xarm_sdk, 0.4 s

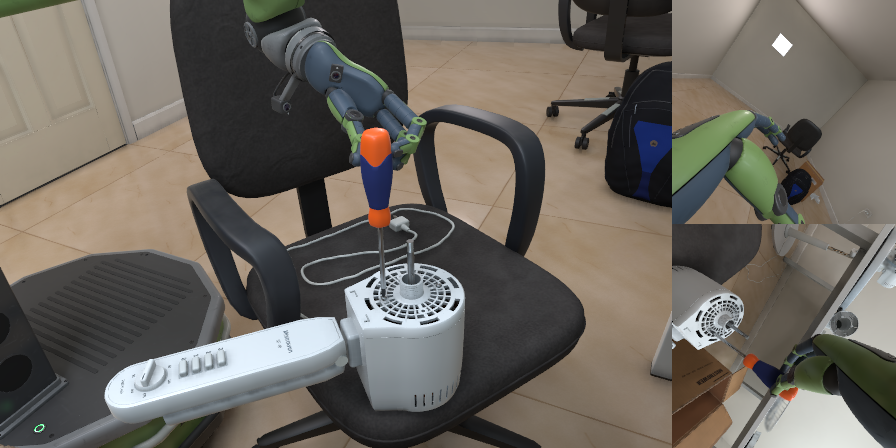R 12 -720 769, -88 -44 -19, 48 -84 -27, 21, tips 25 49 145, 23 87 145, 5 83 147. L 533 -86 1014, 38 -88 -27, -92 -36 -12, 118, tips 15 27 141, 23 -110 144, 6 -110 144. Camera -432 -980 987, 72 47 -52, 50 -86 -10
right.set_servo_cartesian([11.9, -720.1, 769.2, -124.9, 70.9, 83.4])
right.set_gripper_position(151)
right.move_thumb(25.3, 49.1, 144.5)
right.move_index(22.6, 87.4, 145.4)
right.move_middle(5.4, 82.8, 146.5)
left.set_servo_cartesian([532.8, -86.3, 1014.1, -156.7, -72.9, -90.9])
left.set_gripper_position(850)
left.move_thumb(15.1, 27.5, 140.9)
left.move_index(23.2, -110.2, 143.8)
left.move_middle(6.1, -110.3, 143.7)

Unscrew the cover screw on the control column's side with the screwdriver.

right.set_servo_cartesian([3.0, -719.0, 759.9, -124.5, 70.2, 104.4])
right.set_gripper_position(44)
right.move_thumb(27.1, 84.6, 131.9)
right.move_index(23.1, 65.4, 142.6)
right.move_middle(6.0, 67.6, 142.7)
left.set_servo_cartesian([532.8, -86.4, 1014.1, -156.8, -72.9, -90.9])
